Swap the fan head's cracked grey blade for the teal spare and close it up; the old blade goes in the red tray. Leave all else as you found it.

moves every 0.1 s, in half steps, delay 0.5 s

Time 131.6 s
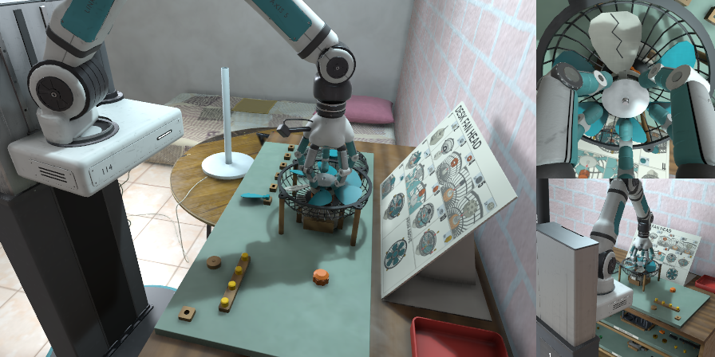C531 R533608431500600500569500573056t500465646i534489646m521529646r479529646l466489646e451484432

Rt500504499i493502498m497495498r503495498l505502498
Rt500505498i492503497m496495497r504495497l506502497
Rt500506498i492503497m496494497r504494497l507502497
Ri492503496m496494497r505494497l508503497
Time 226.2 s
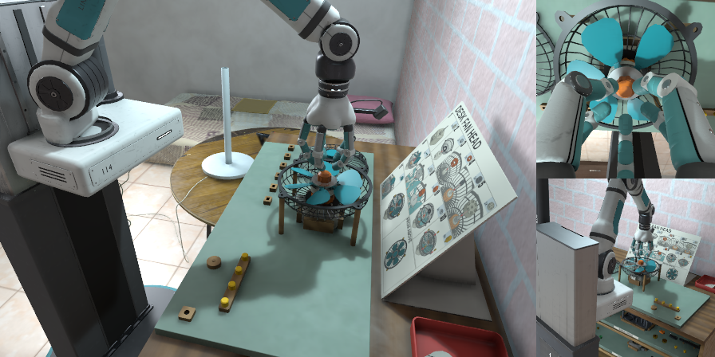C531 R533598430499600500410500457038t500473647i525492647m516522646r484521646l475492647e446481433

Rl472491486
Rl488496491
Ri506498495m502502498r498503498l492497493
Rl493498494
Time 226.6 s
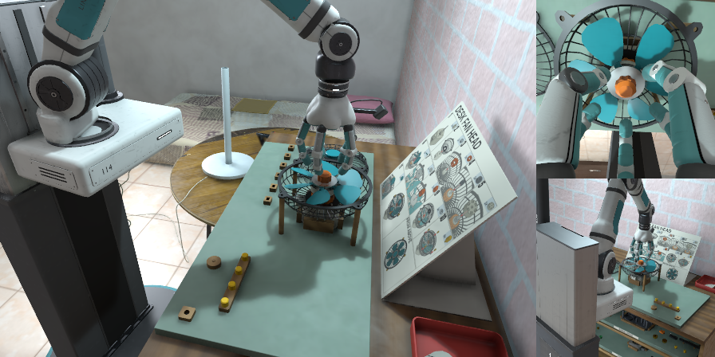C531 R533598431499600500410500457099t500441653i567478652m533546653r467546653l437479653e446481433

Rt500502500
R501492510501488499500t500507500m498497500r502497500
R503486524501472499500t500509500m496494500r504494500
R509492546500448500500t500510500m494492500r506492500
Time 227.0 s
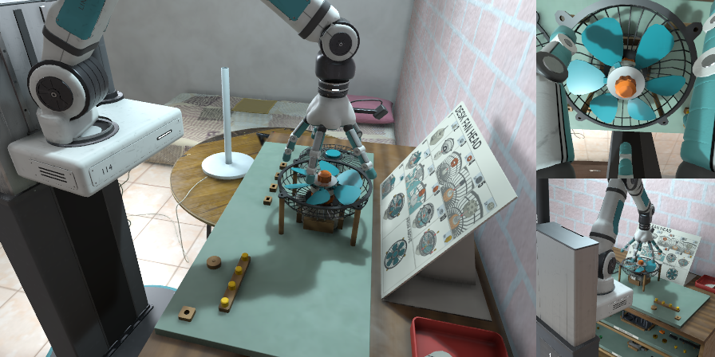C531 R533598431499600500410500457158t500411647i611464631m552572647r448572647l393465634e446481433

R514504566500426500500t500509500m494492500r506492500
R516512574500414500500t500507500m494492500r506492500
R517512576500410500500t500505500m494492500r506492500
R516512577501410499500t500504500m493491500r507491500
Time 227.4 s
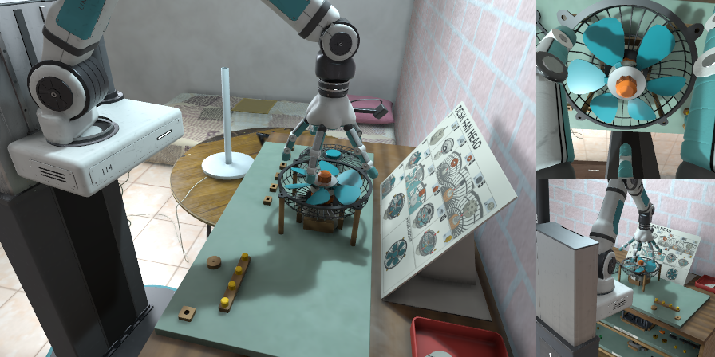C531 R533597432500600501413500451157t500415647i611464631m551571647r449570647l387464629e446481433

R516512577501410499500t500505500m493491500r507491500
R517512576501410499500t500506500m493491500r506491500
R517514576501412499500t500507500m494491500r506491500
R517512576500412500500t500508500m493491500r507491500
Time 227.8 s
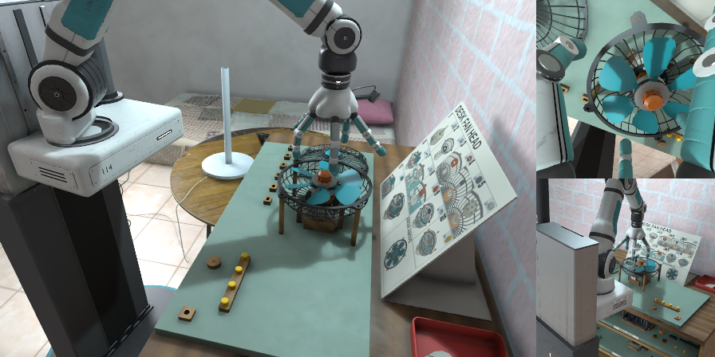C531 R537598447499600500454500411133t500426647i611464631m544560647r456560647l387464629e450484439

R517512579500410500500t500508500m493491500r507491500
R517514579503410500500t500508500m493490500r507490500
R516516577503410500500t500508499m493490496r507490496
R514536566501420499500t500509499m493490492r507490492
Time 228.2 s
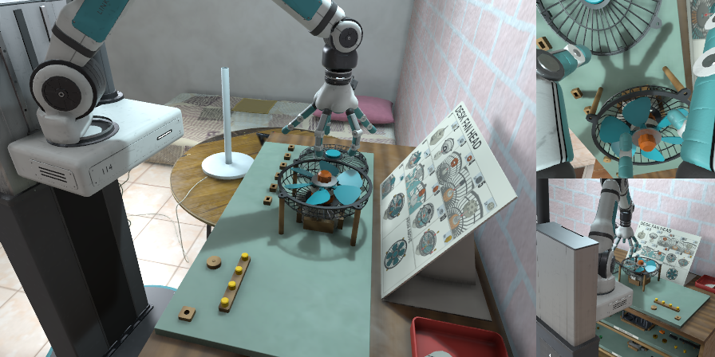C531 R541601464500600500522500402111t500433647i611464631m536550647r464550647l387464629e455489446

R511562554500436500500t500509500m493491489r507491489
R507566534500460500500t500510499m497496494r503496494
R502554514501482499500t500511495m498496494r502496494
R497530500t500511491m498497496r502497496
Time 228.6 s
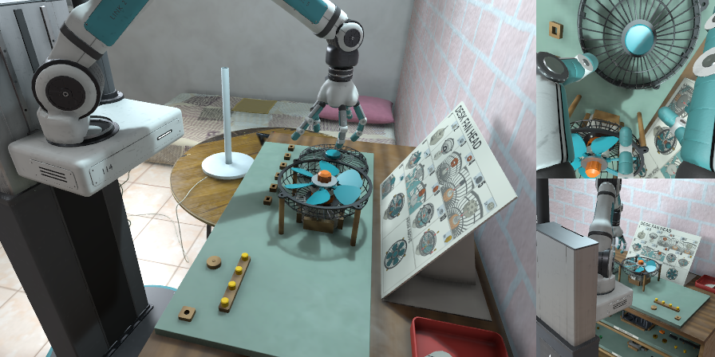C531 R546605482499600500579501439086t500443647i611464631m528539647r472539647l387464629e461495454

Rt500511489
Rt500509494
Rt500512497i499500500m494492495r506492495l502500502
Rt500497502i501499498m500500499r500500499l500500499
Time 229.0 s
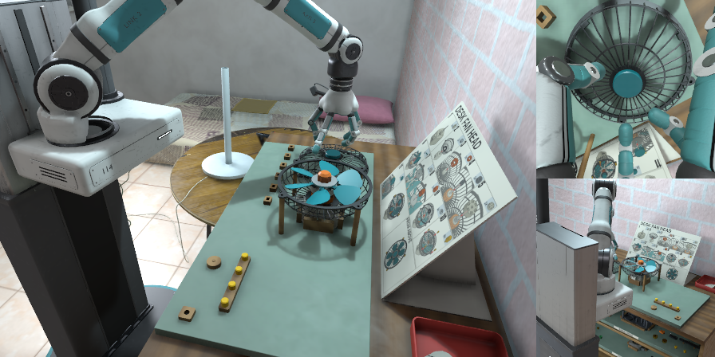C531 R548619493499600499597501477060t500457645i611464631m520528636r480528636l387464629e467504460

R497498500t500498498i502499498l500500499
R497510500t500495499
R497524500t500501497
R497528500t500501498l500500501
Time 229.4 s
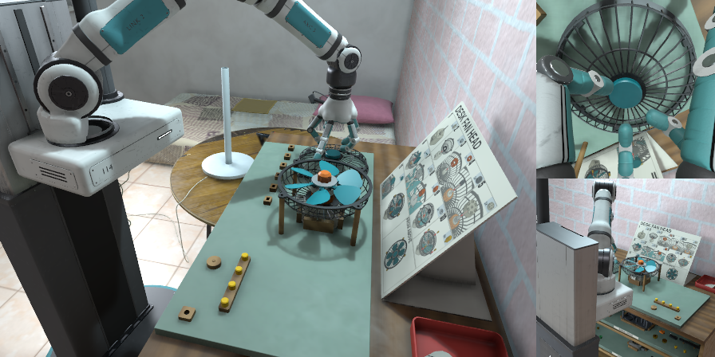C531 R548620492500600500597500476044t500470635i611464631m518524632r482524632l388464630e467505460

R499520499
R497516497l500500501
R496514498
R497508500
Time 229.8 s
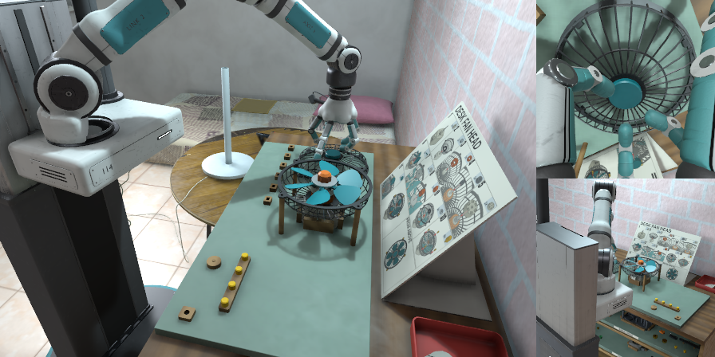C531 R548622493499600500597501476048t500467634i611464631m519525632r482525632l388464629e468506460

Rl499500499
Rm500500501r500500501
hold
Rt500499501
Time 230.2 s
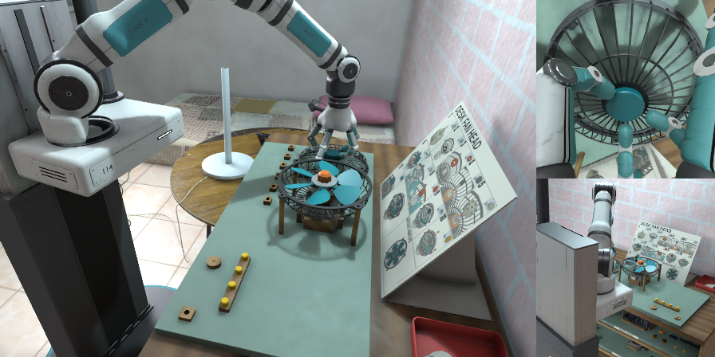C531 R548628492499600500597501476047t500469632i612463630m519526632r481526632l388464630e469508461

Rt500503501m498497501r503497501
hold
Rt500503500m497496500r503496500
Rt500497500m497496500r503496500
Rt500502499m499499499r501499499
R496502498t500507497i499501501m498497498r503497498l501500500
Rt500512495i496502504m496495496r504495496l503501503
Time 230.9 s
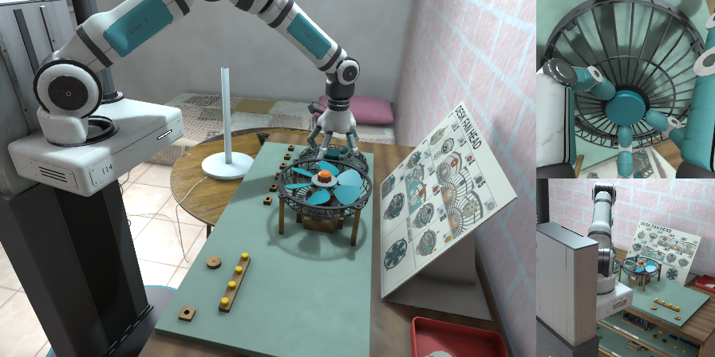C531 R548628493500600500597500476044t500470633i612463630m518524632r482524632l389464631e469508461

Rt500512494i493502506m495493495r505493495l506502505
Ri493502506l506502505
Ri494502505l506502504
Rt500510495i495502504m495493496l505501504
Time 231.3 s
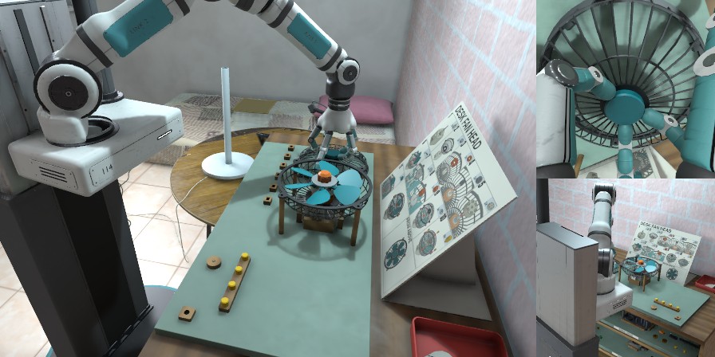C531 R548628492500600500597500476040t500470632i612463630m516522632r484522632l389464631e469508461

hold
Ri503499497l498499499
Ri503499497r504493497l497499497
hold
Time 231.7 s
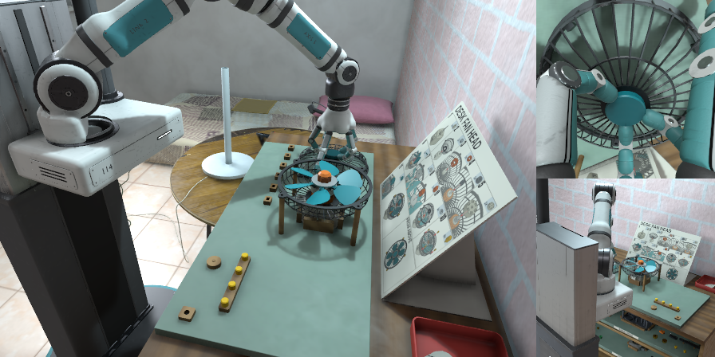C531 R548628493500600500597500476038t500473632i605466636m516522632r484522632l396466637e469508461

Rl497499497
Ri504499497r504493496l496499497
Ri504499497l496499497
Rr504495497
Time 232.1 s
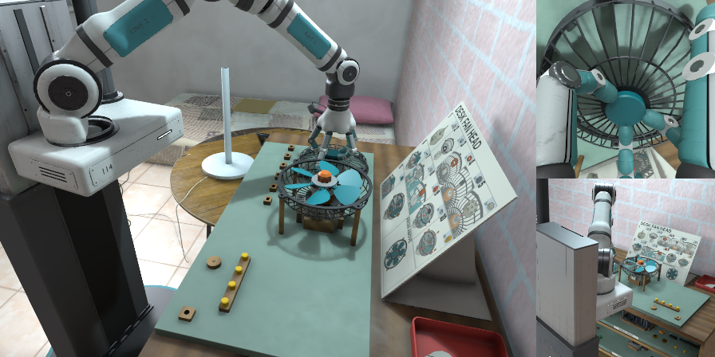C531 R548628493499600500597501476038t500473632i601467639m516522632r484522632l398467638e469508461

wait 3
R499474499
R499444499
R499412499
R496394496
R491388481
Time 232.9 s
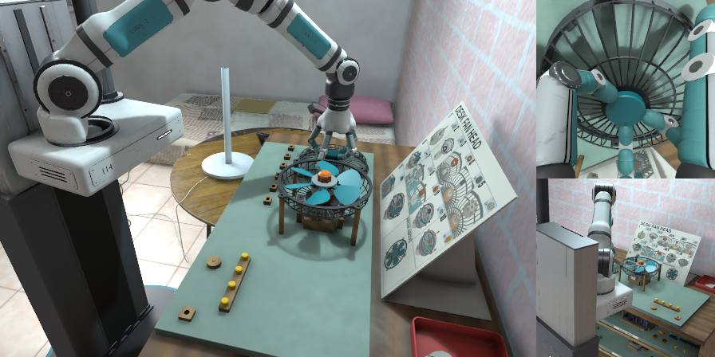C531 R548628493499600500597500476038t500473632i601467639m516522632r484522632l398467639e469508461

R488396463
R482420433
R476446408
R471468394
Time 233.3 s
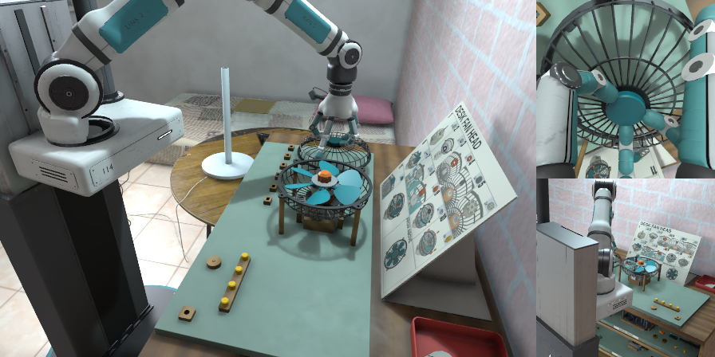C531 R548611492500600500597500476039t500473632i601467639m516522632r484523632l398467639e464500459

R470478389
R470482389
R469482391500502500500
R470482389
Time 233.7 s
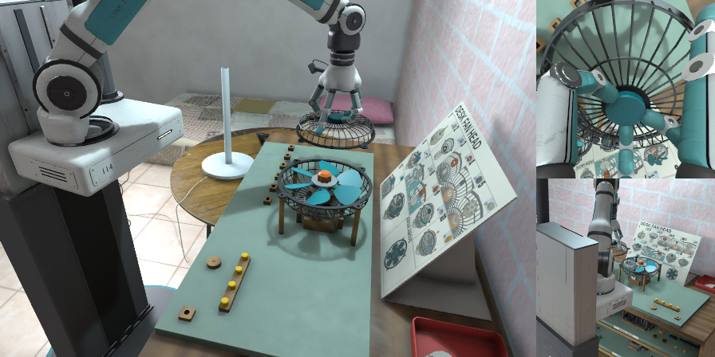C531 R545594478500600500597500476039t500473632i601467639m516522632r484523632l398467639e455489450

R472486391
R474502402
R476520419
R485536454
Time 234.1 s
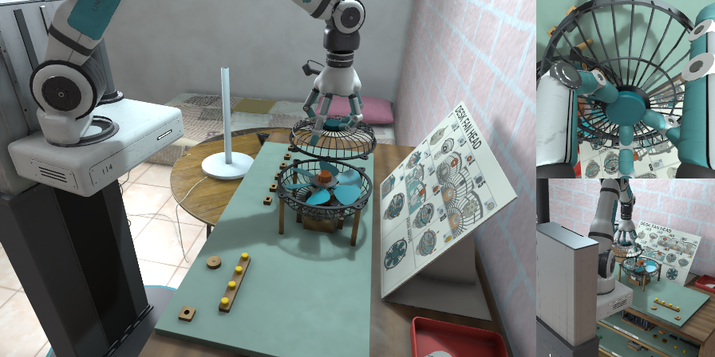C531 R538590454500600501597500476039t500473632i601467639m516522632r484523632l398467639e448482440

R495544486
R499528499497502500500
R497506500
hold
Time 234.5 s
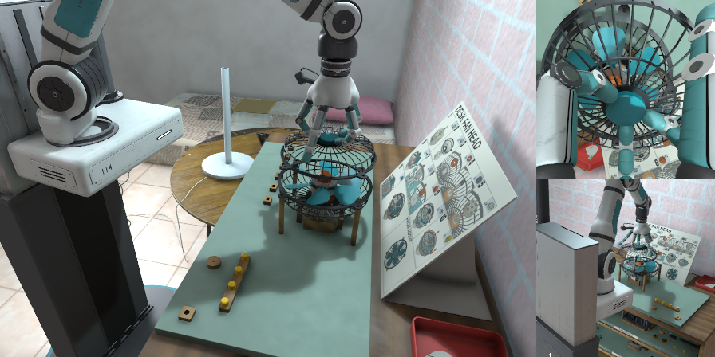C531 R533591432500600501597500476039t500473632i601467639m516522632r484523632l398467639e443479433

hold
hold
R497506500
R499512499501502499500
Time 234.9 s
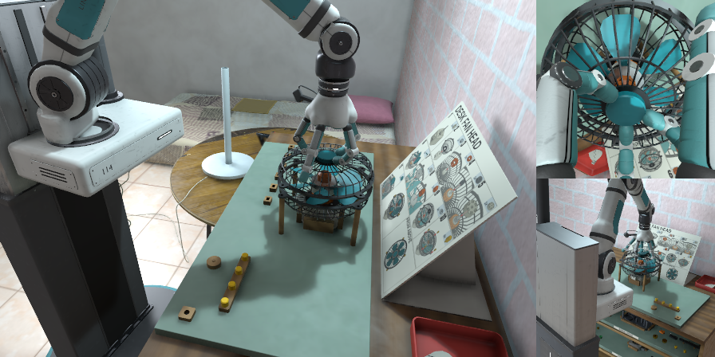C531 R533597431500600500597500475039t500473632i601467639m516522632r484523632l398467639e446481433

R499514499
R497512500
R497510500
R497506500
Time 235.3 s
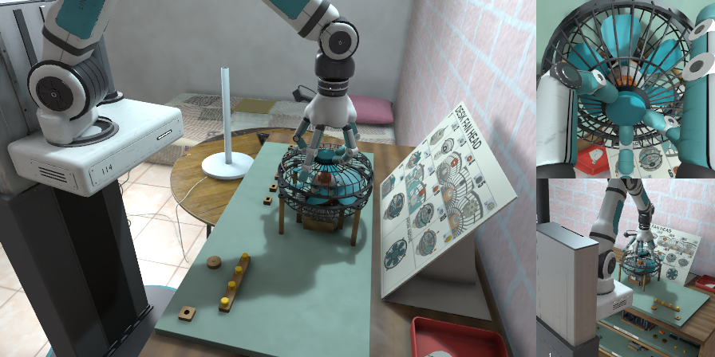C531 R533598431500600500597500475039t500473632i602467639m516522632r484523632l398467638e446481433

R497504497
R497504497
R497504500
R497504500
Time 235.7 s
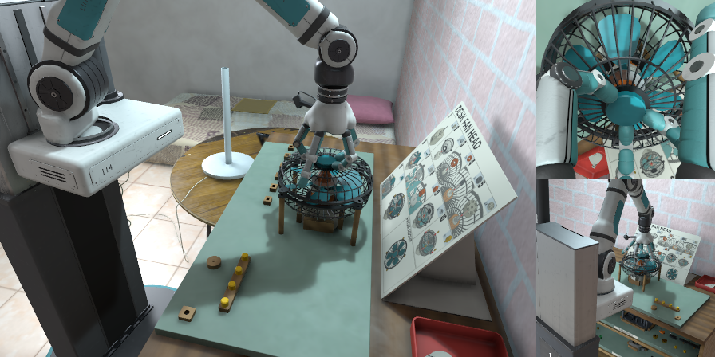C531 R533601431500600500597500474039t500473632i602467639m516522632r484523632l398467638e448482433

hold
hold
Rt500507496m496494497r503496498
Rt500502499i501500499m499498499r501498499l499500499
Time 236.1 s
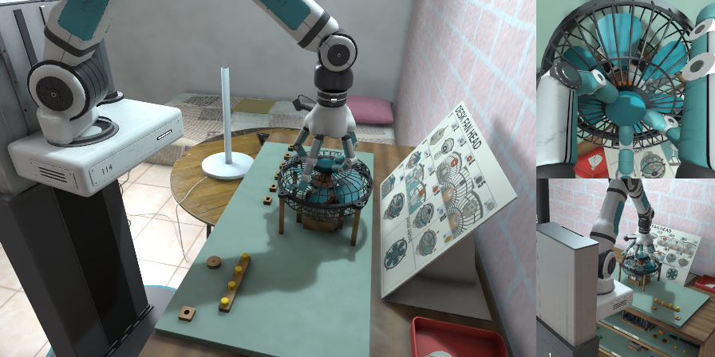C531 R533603431500600500597500474039t500473632i602467639m516522632r484523632l398467638e448482432

R497500500t500499500i501500500m500501500r499500500l499500500
hold
Rt500499500m500501500r500501500
Rt500499500i501500500m501501500r500501500l499500500
Rt500497500m502502500r498503501
Rt500496500i499500501m503503501r498504501l501500501
Rr497504502
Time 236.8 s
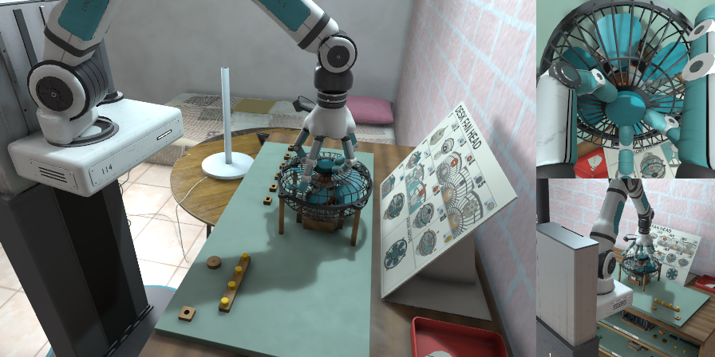C531 R533603431500600500597500474041t500472632i601468639m516523632r483524632l398467639e449482432

Rt500497500m502503501
Rt500499500i501500499r498503502l499500499
Rt500501500m502502501r498503502
hold
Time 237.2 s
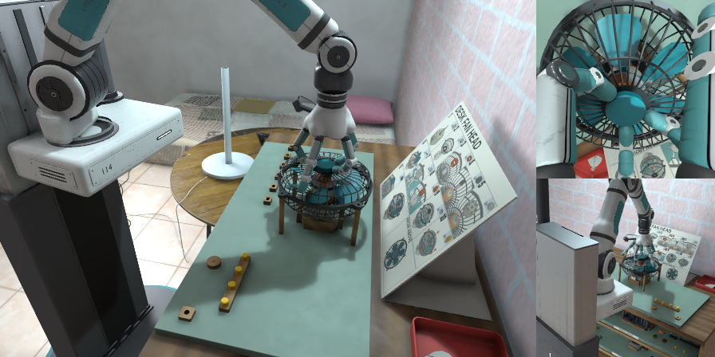C531 R533603431500600500597500474045t500469632i601468639m518525632r483525632l398467639e449483433

Ri499500501m501501502l500500501
Ri498500502r498503503l500499500
R497498497i499500501
R497482497i501500499
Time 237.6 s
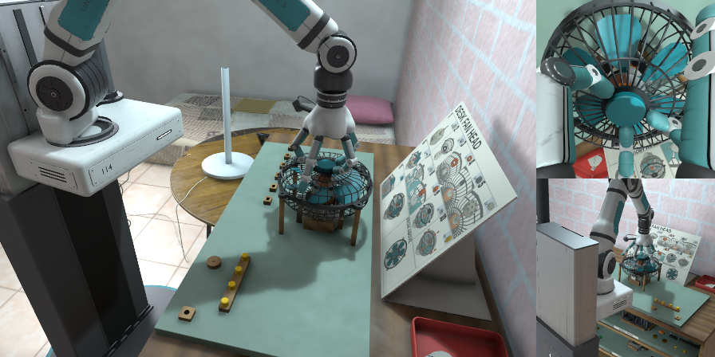C531 R533603431500600500597500474049t500467632i601468639m519527632r482526632l399467639e448482433

R497466500r498502502
R497460500t500500501i505498496m499499499r500499499l495499496
R497464500i505498496r501498498l491498493
R499478499i510496492r501498498l492498494
R499492499i507498494l495498496
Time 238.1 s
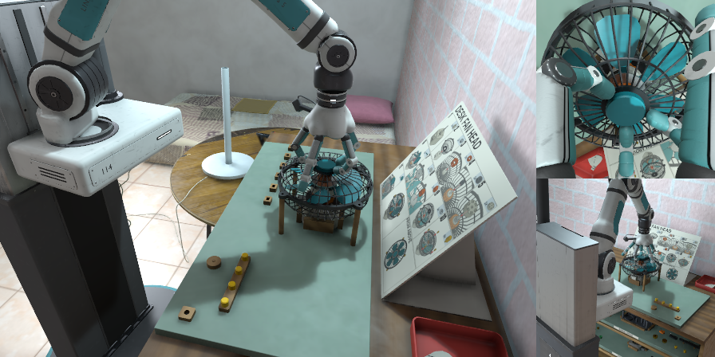C531 R533602431500600500597500474050t500468632i601468639m519527634r481528634l399467639e448482432

Rl496498496
Ri505498495r500499500l496499496
R496496498t500500499i505498495m500499499r501498499l495499495
R496490498500498500500t500502499i503499497m499498499r502497499l495499496
